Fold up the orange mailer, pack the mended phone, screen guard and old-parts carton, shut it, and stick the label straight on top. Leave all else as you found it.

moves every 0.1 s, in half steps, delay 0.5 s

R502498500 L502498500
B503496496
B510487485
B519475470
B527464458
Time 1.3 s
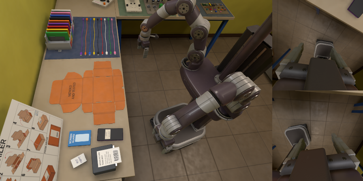C555 R532712482500600500463500593094e577605464 L550701311499600499463501593094e604610338

B532456451
B533456450
B530459453
B525467461
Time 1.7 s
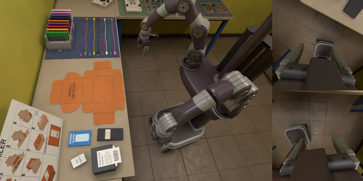C555 R531711490499600501467499594094e573605470 L541701318499600500467500594094e596610343

B516478475
B507490489
hold
hold
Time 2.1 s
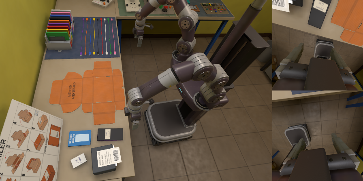C555 R523713519500600500481500598094e564605493 L508701348500600499481501598094e567610364

hold
hold
hold
hold
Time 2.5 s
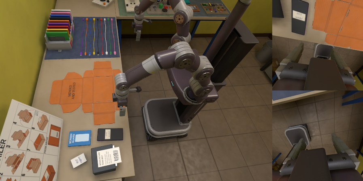C555 R523712529500600500485500599094e562605500 L500701358500600499485501599094e560610371

hold
hold
R502490500e498492500 L502490500e498492500
R500476500e498478500 L502476500e498478500
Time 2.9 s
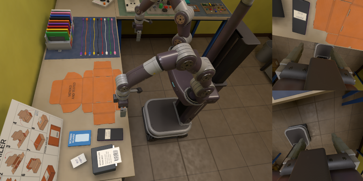C555 R523712528500600500485500599094e562605500 L500701358500600499485501599094e559610371

R502460500e500464500 L502460500e500464500
R504450497e502456498 L502450500e500458500
R502444500e504452497 L502446500e502454500
R500448500e502454498 L502448498e500456500
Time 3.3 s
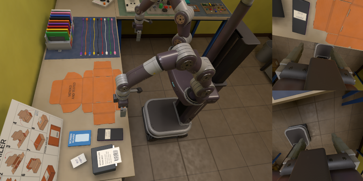C555 R523712528500600500485500599094e562605500 L500700358500600499485501599094e560610371

R502456500e500458500 L502456498e498458500
R502460498e498460500 L502460500e498460500
R502456500e498458500 L502458500e498460500
R502456500e498458500 L502456500e498460500
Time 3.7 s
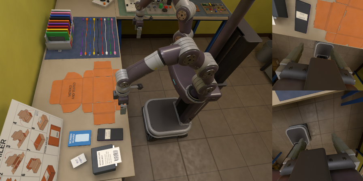C555 R523702528500600500485500599094e562595499 L500690358499600499485501599094e560601371

R502462500e496462503 L502462500e496460499
R502474500e493468505 L502474500e494466499
hold
hold
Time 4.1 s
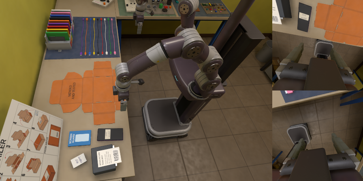C555 R523692528500600500485500599094e562586499 L500681358500600499485501599094e560591371

R502498498
hold
hold
R466512463503494506460 L476528500500500502460
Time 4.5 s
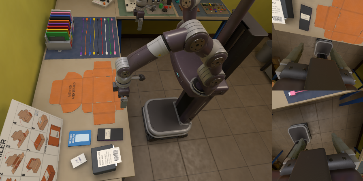C555 R523687528500600500485500599094e561580500 L500675358499600499485501599094e559585371

R429526426506488509460 L448558504499502506460
R412534411506486511460 L434574505499502508460
R410534409505486515460 L434574505500502510460
R414532411503488518460 L438570504498502512460
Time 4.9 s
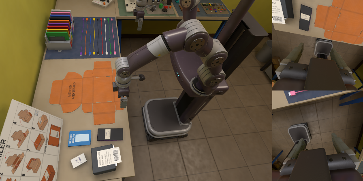C555 R523687528500600500485500599094e562580500 L500675358499600499485501599094e559585371

R417530412501492520480 L438568506498502512480
R414532411500494522500 L436570506498502514500
R412532411498494523500 L436572504499500516500
R412534411496496525500 L434570505499500516500
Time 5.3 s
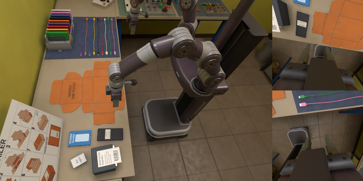C555 R505694511492600504476494597020e552584493 L487690359495600499486500599020e548596371

R415532413496496525500 L434568503499500518500
R414532411494498527500 L431564499498500523500
R412532409490500528500 L428562496498500525500
R414532411488502528500 L426558492496498527500
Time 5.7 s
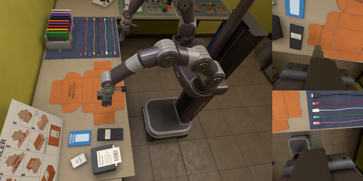C555 R487701492478597504473490596000e542590484 L474705360486599498487501599000e539611371

R413534413488504528500 L427552490496498527500
R408540420487506531500e455574461 L454532493499498518500
R403546429485508531500e456586467
R402556449481512533500e456604477
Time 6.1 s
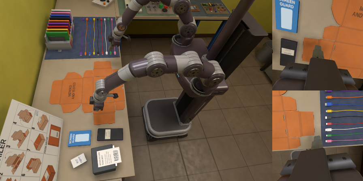C555 R468709474461592500474489596000e533601475 L458719360473596497487500599000e533628371

R408560470481514532500 L502496500
R443538489487508522500
R481512497
hold
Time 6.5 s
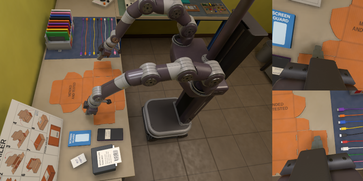C555 R448718457443582494480493598000e524616467 L448727359462592495486500599000e531640371

hold
hold
hold
hold
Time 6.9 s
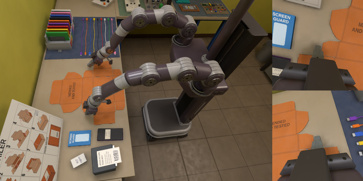C555 R435727453431572490486500599000e519631465 L448727359462592495486500599000e531640370

hold
L504496501
hold
hold
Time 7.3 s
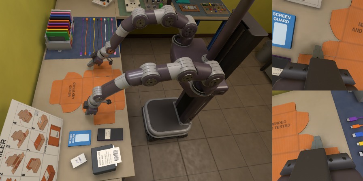C555 R435726453431572490486500599000e519631465 L448727359462592495486500599000e531640370

hold
R510512500 L511514502500500498500
R518524499500502500500 L517530503
R518524499 L517528503500500498500
R512514500 L511514502
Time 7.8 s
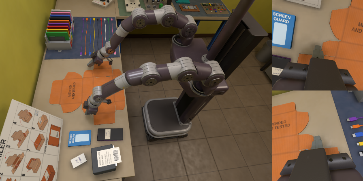C555 R435726453431571490486500599000e519631465 L448727359461592495486500599000e531639371

R508508501 L509508503
R506506501 L508508501
R504506501
L508510501
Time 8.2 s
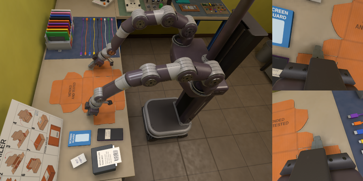C555 R438730453431572491487500599000e519633465 L450732359463593495486500599000e531642371

hold
hold
R511504502 L516506501
R519502503 L525502504
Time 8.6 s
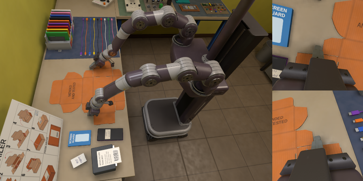C555 R438731453430571491487500599000e519634465 L451732359462592495486500599000e531642371

R533502505501500496500 L537502506501500494500
R548502506501500494500 L548502506502500489500
R560504508501500492500 L558502507502500488500
R566504509501500492500 L566502509502500486500
R573506510501500492500 L573502510501500484500
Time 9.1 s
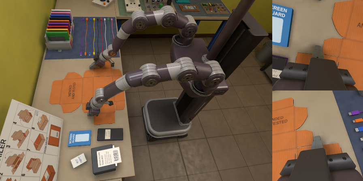C555 R439731453430571491487500599000e519633465 L451732359462592495486500599000e531639371

R577506512502500489500 L577502510501500484500
R577506512502500489500 L575502510502500486500
R573506510502500489500 L569500511504500485500
R562506508500500490500 L558500509502500488500
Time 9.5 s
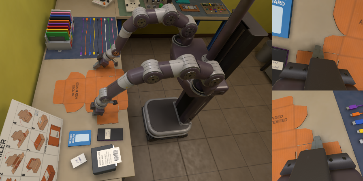C555 R448731455432573491487500599000e521628465 L461732361467594496486500599000e533632371

R551502504500500490500 L544496511500502490500
R554482495498500488500 L526474532501508494500
R560462484493498485500 L512456563502514498500
R583468472490498486500 L514464595500522500500
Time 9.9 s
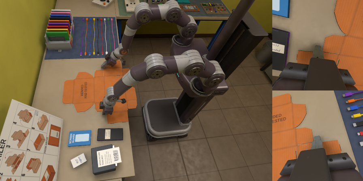C555 R463731457435576492487500599000e524622466 L476733363477597497486500599000e536624372

R608488466486498488500 L519484618500528500540
R617498463484498488500 L521496626500530500540
R619500460484498486500 L523500626500530500540
R621500460484498486500 L522514608502526500540
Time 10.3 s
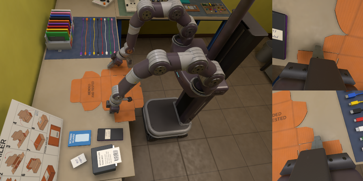C555 R474729457441580491487502599000e528614465 L484730368482598498490500599000e538618375

R621500460482496489500 L516526583502520500540
R621502460482496489500 L507526545502510500527
R619506460484498488500 L503520516
R605524459488496488500 L500510500
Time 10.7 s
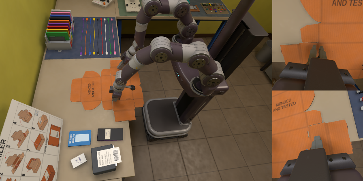C555 R496726450449584482486513598000e534609462 L488727393482598501510501599039e540615391

R587542461492496487500 L502504498
R551532477
R519512493
R506500499
